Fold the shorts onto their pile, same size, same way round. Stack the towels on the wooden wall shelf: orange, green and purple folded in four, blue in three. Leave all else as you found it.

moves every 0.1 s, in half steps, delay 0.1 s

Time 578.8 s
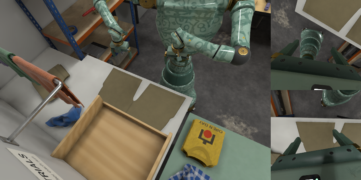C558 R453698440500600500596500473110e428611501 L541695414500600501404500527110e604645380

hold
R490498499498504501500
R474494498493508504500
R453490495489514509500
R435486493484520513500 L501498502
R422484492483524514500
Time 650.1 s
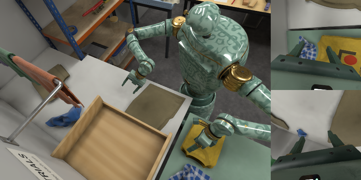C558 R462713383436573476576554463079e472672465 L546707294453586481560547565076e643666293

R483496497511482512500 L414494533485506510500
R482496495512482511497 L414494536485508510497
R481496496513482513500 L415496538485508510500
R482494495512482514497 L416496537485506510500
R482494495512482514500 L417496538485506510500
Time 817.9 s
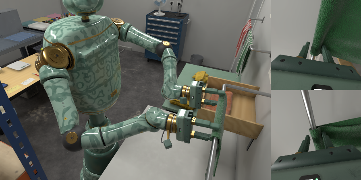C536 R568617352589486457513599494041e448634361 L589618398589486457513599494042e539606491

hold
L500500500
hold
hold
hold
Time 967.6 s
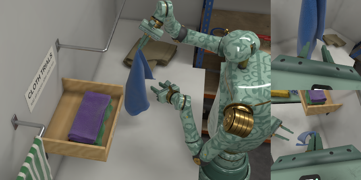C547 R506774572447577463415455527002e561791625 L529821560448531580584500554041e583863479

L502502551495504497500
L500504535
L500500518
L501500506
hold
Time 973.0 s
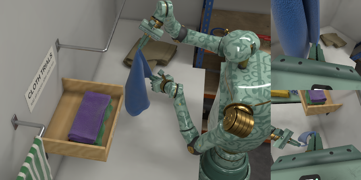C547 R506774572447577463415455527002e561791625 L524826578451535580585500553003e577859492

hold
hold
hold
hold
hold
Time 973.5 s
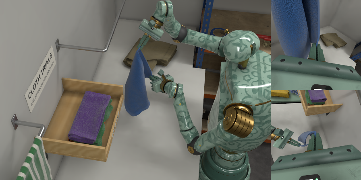C547 R506774572447577463415455527002e561791625 L524826578451535580585500553003e577859492

hold
hold
hold
hold
hold
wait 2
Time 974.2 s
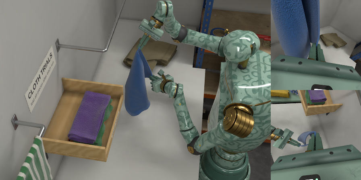C547 R506774572447577463415455527002e561791625 L524826578451535580585500553003e577859492

hold
hold
hold
hold
hold
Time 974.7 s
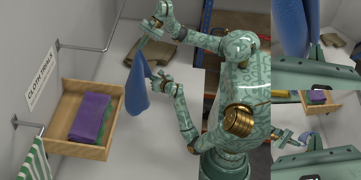C547 R506774572447577463415455527002e561791625 L524826578451535580585500553003e577859492

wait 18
R502498500496506499500
R502498500491512496500e500506500 L501498498499500502500
R502500501486520495500 L501496498
R503500503482526494500 L500496498499502502500
R501498504480530493500 L500496498499502502500
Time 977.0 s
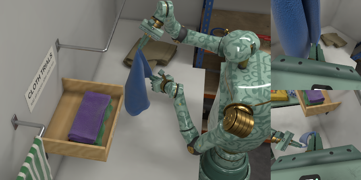C547 R507774573446576463417459537002e561792625 L524826578450535580585501553003e577859492

R501498504479530491500 L501498496499502504500
R501500504477530491500 L501498494
R501500506477532491500 L501498494499500502500
R503500505479532491500 L501498496499500502500
R503498505479530491500 L501498496499502502500
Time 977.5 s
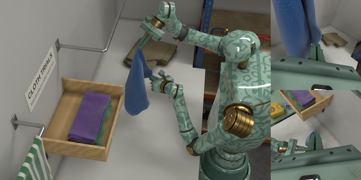C547 R507774574442573464428475565002e563792629 L523825577451534580586503551003e576859490

R501500504478530493500 L499500494499502504500
R501500504476530493500e503510505 L498500492497502505500
R501500506476528493500 L500500492
R503500505476528493500 L500500490497502503500
R501502506476528493500 L498500490497502505500
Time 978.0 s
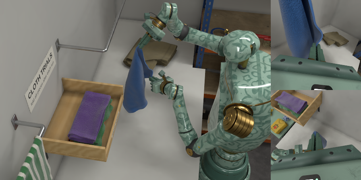C547 R507774575438570466448495585002e565793631 L523825575451534580586507550003e575859488

R501504506476528493500 L497500488
R501504506476528493500 L497502486499500504500
R501502506476528493500 L497502486497502505500
R503502505476528493500 L497500486497502505500
R503504505476528493500 L497500486497502505500
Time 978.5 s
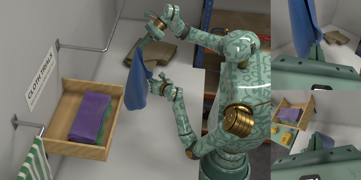C547 R507775577433567467471517594002e567794635 L522826572451534580587511549003e574859485

R503504505476528493500 L497502486496500507500
R501504506474528494500 L496500484496500507500
R501504506474526494500 L496500482494500508500
R503504503476524495500 L496500482494500508500
R502502501485516497500 L498500490
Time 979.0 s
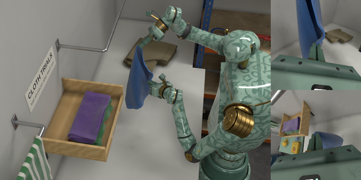C547 R507776579429563470496540592002e569796638 L521826568449534579586518548003e573859480

L499500496
hold
hold
R502500501489512498500 L498500492499500504500
R503504503479522497500e505510505 L496500482496498507500
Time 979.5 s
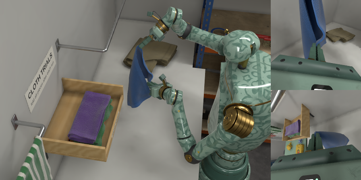C547 R507777579428562471503546589002e570796638 L521826567448535578586521547003e573859479

R505506503472526496500 L495500479494498508500
R505506503472526494500 L493498479494500510500
R503506505474528494500 L492498475492500510500
R503508503474526496500 L492498473491498513500
R505508503473526498500 L491496469487496515500
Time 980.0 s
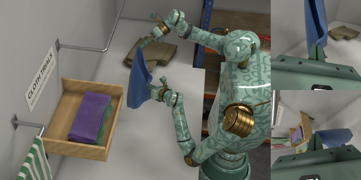C547 R508778580424559474524563574002e571798640 L519826562445534576583529547003e572858474

R505510503471526499500e505518503 L490494467483494516500
R505510503471526499500 L487490464481494517500
R505510503473524498500 L487488462482494519500
R505510503473524498500 L486484460482494519500
R507510502473524498500 L488482460481496517500
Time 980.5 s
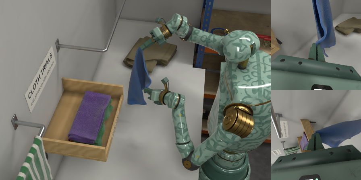C547 R509781581419554478540579546002e574802642 L515824552436536568574550544003e568856468

R506510501475524498500 L486482458479494517500e486488485
R504512499479520499500 L484478459476492518500
R504514499482516502500 L483472457472490519500
R506512501484514504500 L481464457469490518500
R506512501486514503500 L482458459467490516500
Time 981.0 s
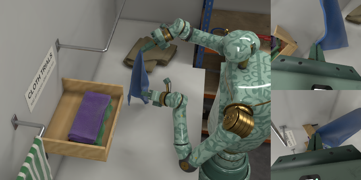C547 R510784581415550483546586523002e575804643 L511819542427537557563568537003e564853465

R506512499486512503500 L482454459467490516500
R506512499488512503500 L483452463467490516500
R506512499491512504500 L482448469469490516500
R504510499493510506500 L484444475466490514500
R504510499497508505500 L486442477465490510500
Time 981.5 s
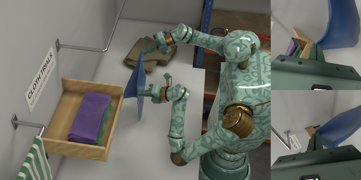C547 R511787581412546487545589508002e576808643 L506808532417540539549585519003e553845469

R506510499499506504500e500518492 L487440479465490508500
R505510497499506504500e498518490 L488438482465490508500
R503506495499506504500e499512494 L491446488471492509500
R501504498499504504500 L494460491479494507500
L497478495
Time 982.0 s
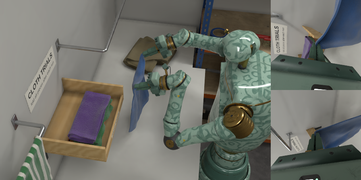C547 R512790581409542492541591504002e576811641 L503793528411541520541591496003e547835485

L501492498496498501500
hold
hold
hold
hold
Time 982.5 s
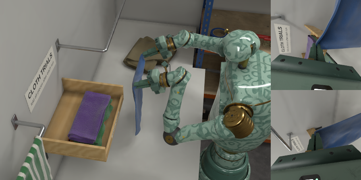C547 R512790580409541492541591503002e576812641 L502790527410541516540591492003e546833488

hold
hold
hold
R502500500
hold
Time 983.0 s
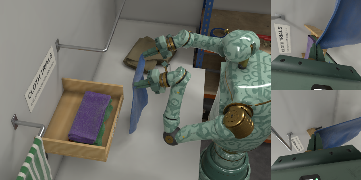C547 R512790581409541492541591503002e576812641 L502790527410540516540591492003e546833488

hold
hold
hold
hold
hold
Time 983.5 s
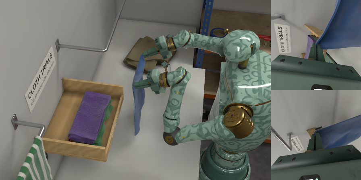C547 R512790580409541492541591503002e576812641 L502790527410540516540591492003e546833488

hold
hold
hold
hold
hold
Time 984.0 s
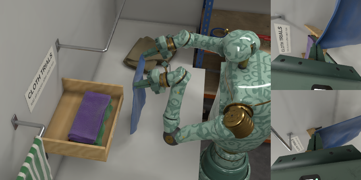C547 R512790580409541492541591503002e576812641 L502790527410540516540591492003e546833488

hold
hold
hold
hold
hold
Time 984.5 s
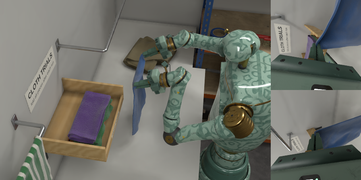C547 R512790580409541492541591503002e576812641 L502790527410540516540591492003e546833488

hold
hold
hold
hold
hold
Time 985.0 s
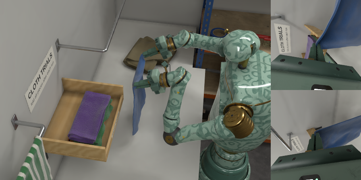C547 R512790580409541492541591503002e576812641 L502790527410540516540591492003e546833488

hold
hold
hold
hold
hold
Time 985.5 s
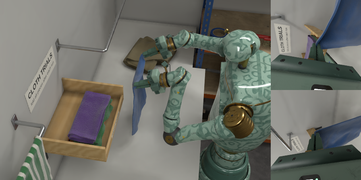C547 R512790580409541492541591503002e576812641 L502790527410540516540591492003e546833488

hold
hold
hold
hold
hold
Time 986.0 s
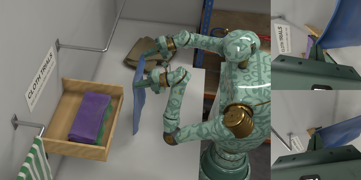C547 R512790580409541492541591503002e576812641 L502790527410540516540591492003e546833488

hold
B500504500
B500514500
B500528501
B500540501
B499548501
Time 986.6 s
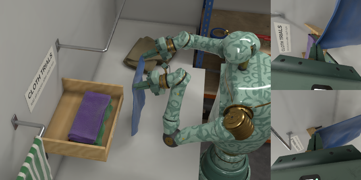C547 R511790576409541492540591503002e575812636 L502790523410540516540591492003e545833483

B499553501
B500555502
B500553502
B500546501
B499537501
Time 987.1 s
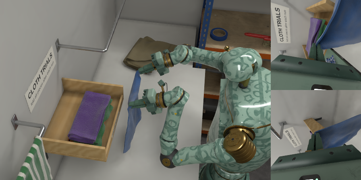C547 R506790547409541492541591503002e569812609 L497790494410540516540591493003e541833456

B500526501
B500513500
hold
hold
hold
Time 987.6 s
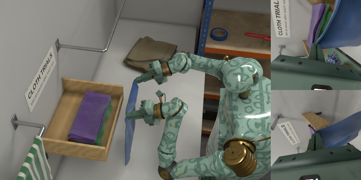C547 R504790536409541492541591503002e567812597 L494790483410541516540591493003e539833444

hold
L499500496
hold
hold
hold
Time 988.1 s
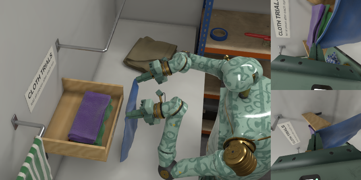C547 R504790536409541492541591503002e567812597 L494790483410541516540591493003e539833444

hold
hold
R502494500 L502494500
R502486500e506476507 L502486500e509492510
R502476500e511462510 L502476500e515484511
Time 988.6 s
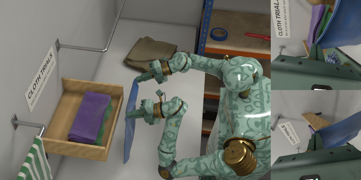C547 R504790536409541492540591503002e567810598 L494790483410540516540591493003e540833445

R504468501e514454509 L504468499e515474505
R504462499e514452507 L504462499e513466501
R502454500e514446505 L502456500e513458503
R500448500e511442503 L502450500e512454507
R502442500e509438504 L502442500e512450514
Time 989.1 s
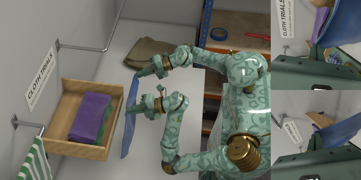C547 R504781536409541492540591504002e570800599 L495781483410540516540591493003e543826447

R502446500e509442504 L502444500e511450510
R502454500e511448502 L502452500e510454498
R502454500e511452502 L502456500e509456494
R502454500e511450502 L501454498e507454496
R500454500e509450502 L502454500e508454498
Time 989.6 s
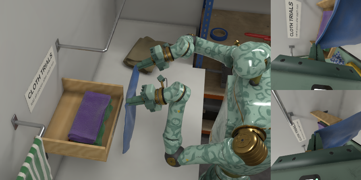C547 R504766536409541492540591504002e573782600 L495766483410540516540592493003e546810448

R500458502e509454502 L500458500e507458496
R500460502e509458502 L500460500e507460496
R502458500e506456501 L500456500e506458499
R502456500e506454501 L502456500e506456499
R502458500e506454501 L502458500e508458498
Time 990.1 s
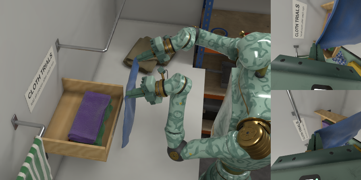C547 R504757536409541492540591504002e575772600 L495756483410540516540591493003e547801448

R500456500e506454501 L501456498e506458501
R500456500e504454501 L500456500e506458501
R500458500e506456501 L500458500e506458499
R500456500e506454501 L500458500e506458501
R502456500e504456501 L502458500e506458501
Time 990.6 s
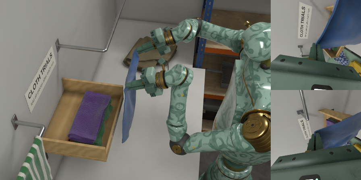C547 R504745536409541492540591504002e576760600 L495745483410540516540591493003e549790448

R502456500e504454499 L502456500e505458503
R502460500e504458501 L502458500e504460501
R500458500e504456499 L500458500e505460505
R500460500e504458499 L500460500e507460502
R500456500e504454499 L502456500e505458503
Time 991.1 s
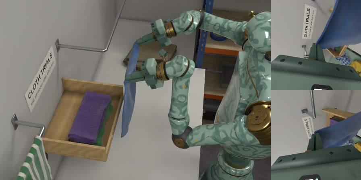C547 R504735536409541492541591504002e577748600 L495734483410540516540592493003e550779448

R502456500e502454501 L502458500e505458503
R502456500e502454501 L502458500e506460507
R500458500e502456500 L500458500e506460507
R500460500e502458500 L500458500e505460505
R502458500e502456501 L500458500e505460505
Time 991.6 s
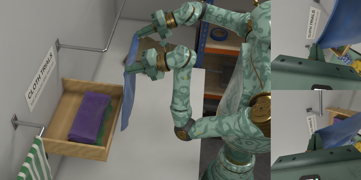C547 R504724536409541492540591504002e578736600 L495723483410540516540592493003e552769450

R502458500e502456501 L502458500e506460509
R502460500e502456501 L502460500e508462508
R500466500e504462501 L502468500e509468504
R500474500e505468503 L502476500e511474502
R500484500e502480501 L502484500e510484506
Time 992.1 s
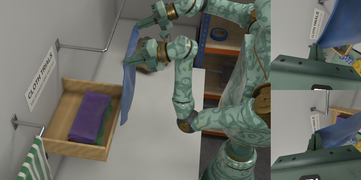C547 R504713536409541492540591504002e579724601 L495713483410540516540592493003e554758451

R502492500e502490501 Le506494509
hold
L500498500
hold
hold
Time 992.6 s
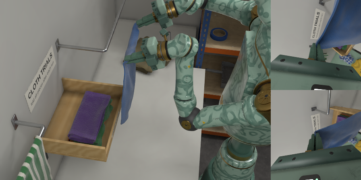C547 R504712536409541492540591504002e579723601 L495712483410540516540592493003e555757452

hold
hold
hold
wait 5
R497488497 L497488495
R494478491499502502500 L494476491
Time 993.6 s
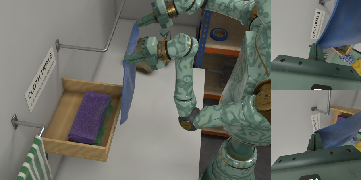C547 R504712536409541492540591504002e579722601 L494711483410540516540592493003e555757452

R486464485 L486464485500502502500
R481456480499504504500 L481458480
R474456479 L474456476501500504500
R470462476499504504500 L469460475501500504500
R463470476499502504500 L462468472501500504500
